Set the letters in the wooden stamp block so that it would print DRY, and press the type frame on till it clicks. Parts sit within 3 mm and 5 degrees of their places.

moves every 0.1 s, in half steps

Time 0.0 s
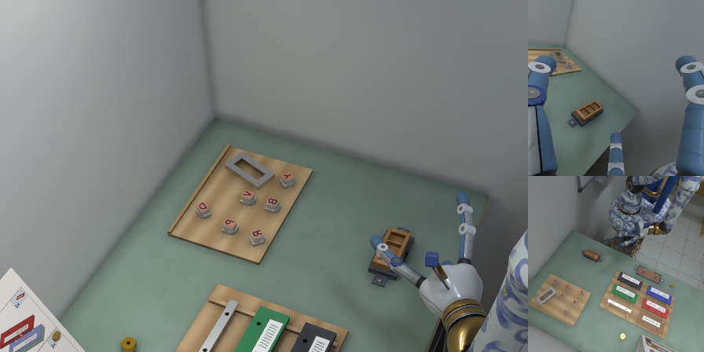C546 R552763467485507599599508515142t500418647i571541647m429541647e581680406

hold
R500494500
R500482500e500482500
R500470500e497470499
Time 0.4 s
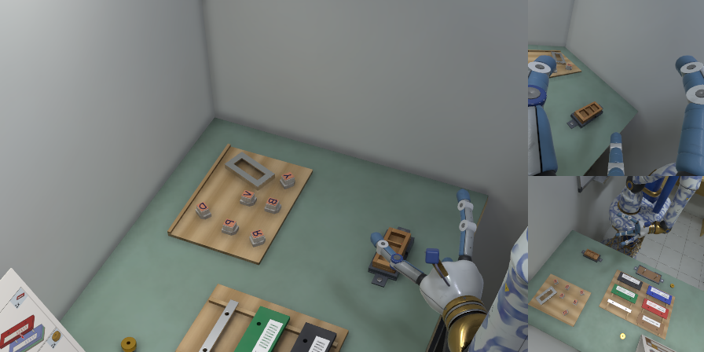C546 R552760467485507599599508515142t500418647i571541647m429541647e582678407

R500470500e497470497
R500482500e499482498
hold
hold
hold
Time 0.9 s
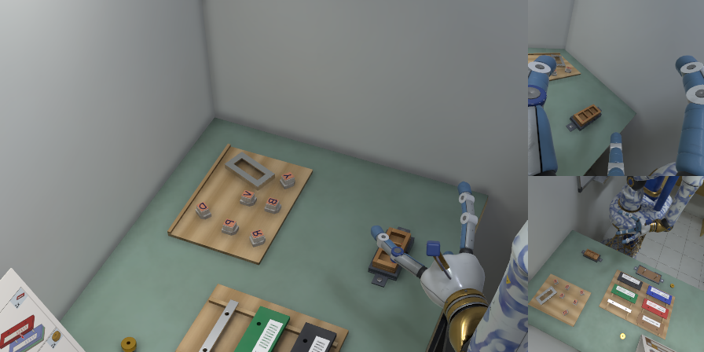C546 R552757467485507599599508515142t500418647i571541647m429541647e581674406

hold
B501501501
B507505510
B516512526
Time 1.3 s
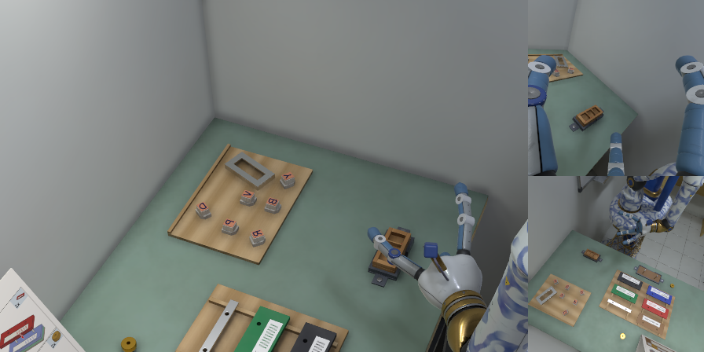C546 R550757466483507598598508516142t500418647i571541647m429541647e580674406

B526519542
B533525554
B537529561
B539530563
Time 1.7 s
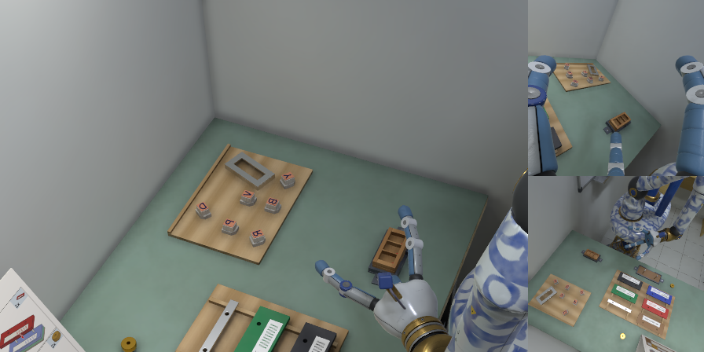C546 R526757452466507594594508533142t500418647i571541647m429541647e569674399

B537529560
B531524551
B524518538
B514510522
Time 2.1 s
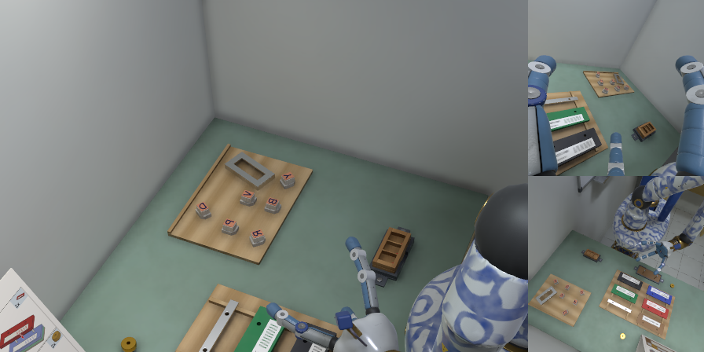C546 R509757438454507589589508545142t500418647i571541647m429541647e558674391

hold
hold
hold
hold
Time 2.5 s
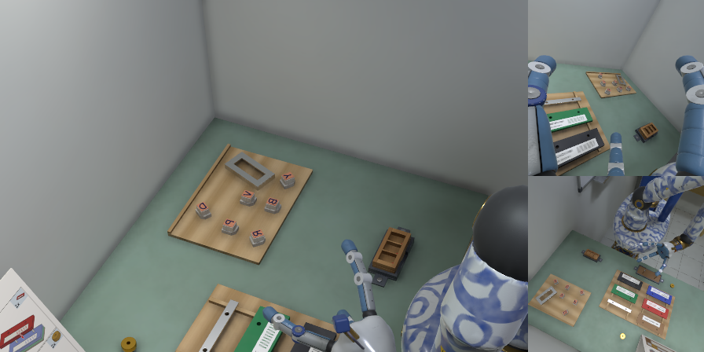C546 R509757437453507588588508546142t500418647i571541647m429541647e557674390

hold
hold
R502510512488510512500t500505500i495497500m505497500
R504520524474520524500t500511500i491495500m509495500
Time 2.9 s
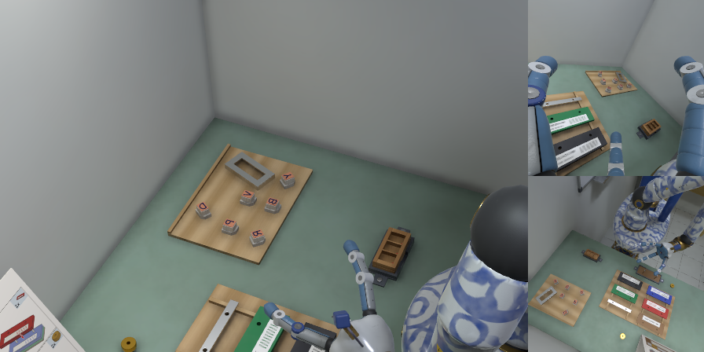C546 R509759439457510590590516541140t500421647i568539647m433539647e556674390

R506528532466530532500t500511500i490494500m510494500
R508532536462536540500t500509499i491495499m509495499
R508538536460544548500t500507500i491495500m509495500
R508540534458550554500t500505500i490495500m510494500
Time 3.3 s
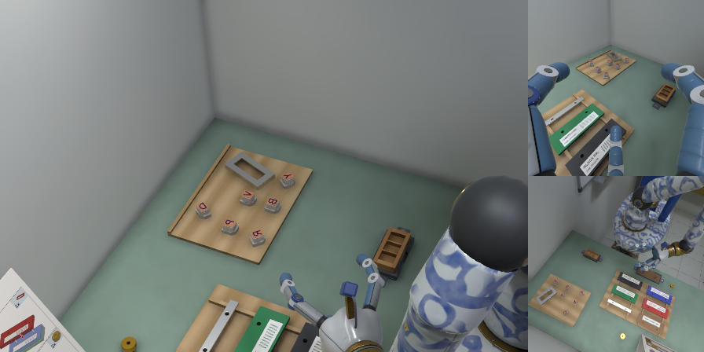C546 R512767447479526594585552505113t500434647i555532647m445532647e552674393

R508542532460554558500t500506500i490494500m510494500
R508540530462556558500t500507500i496498500m504498500
R504538526466560560500t500508500i496498500m504498500e482496522
R502536522470562560500i500499500m501500500
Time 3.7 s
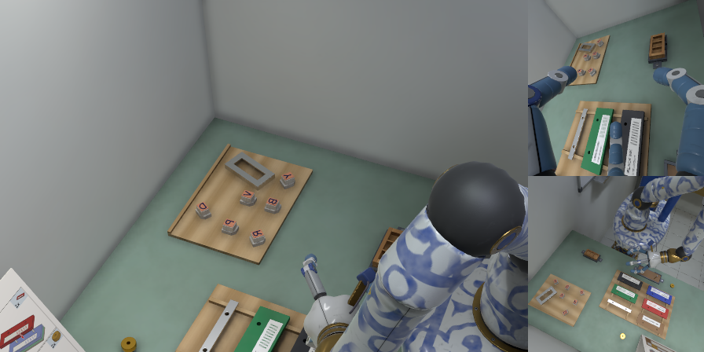C546 R514776453503546589545579458096t500442647i548528647m452528647e547673398

R498534518474564558500t500499500i494496500m506496500
R496532516476566558500t500498500i499499500m501499500
R492530514480566558500t500501500
R488528514484568558500t500506500i496498500m504498500
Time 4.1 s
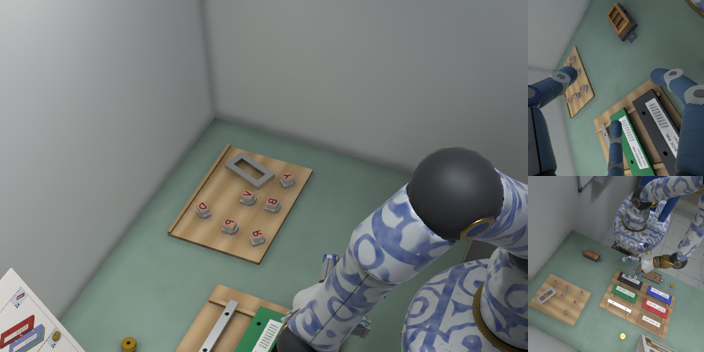C546 R513784456519564574482577438093t500443647i546526647m454526647e542673403

R484524514486570556500t500503500i500501500m499501500
R480522516486572554500t500502500i498499500m502499500
R476518518488572552500i502501500m498501500e484498524
R474516518490574550500e486500522
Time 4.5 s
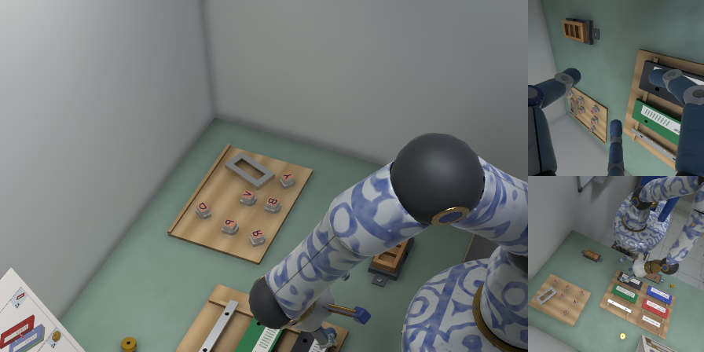C546 R509789459525579555425552459089t500446647i545526647m455526647e538673409

R470512520492576550500e486498528
R466510524494578548500
R464506526494576546500
R462504530494578546500
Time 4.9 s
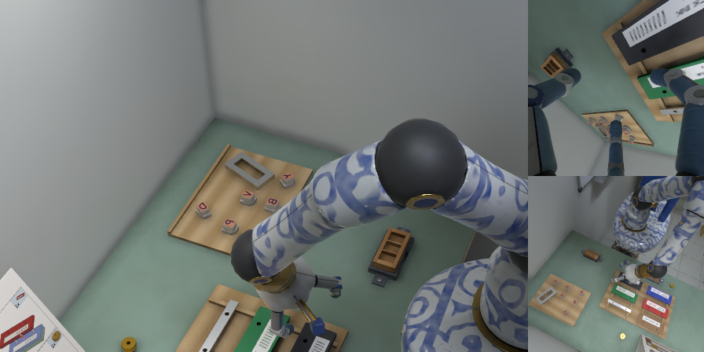C546 R501791464522590537402519511090t500446647i546527647m454526647e535673415

R462500536494580544500
R460496542496580542500
R458492546496580542500
R458490550494580540500
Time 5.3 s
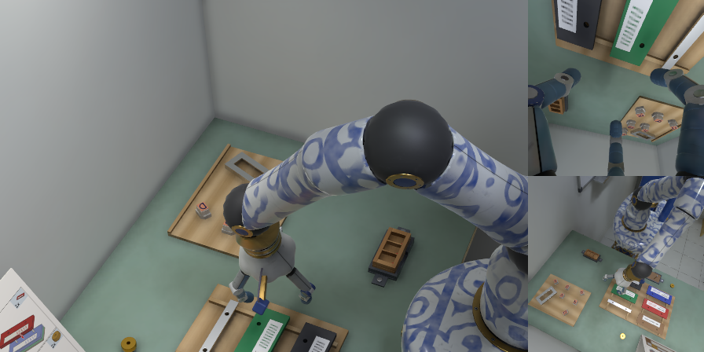C546 R492791473510596524426491566090t500446647i546527647m454527647e532673422

R460486556494580540500
R462482562494580540500
R464478568494582538500
R466476574492582538500
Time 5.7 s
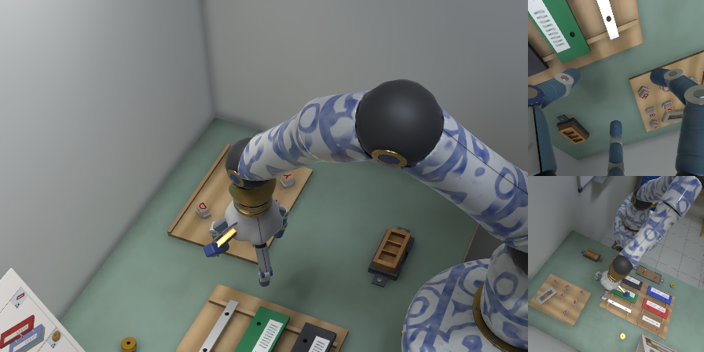C546 R483787487495598518483481597090t500446647i546527647m454526647e531672431

R470472578492580538500e498498534
R474468584492580538500e500498534
R478466590490582540500e502498538
R484464594490580540500
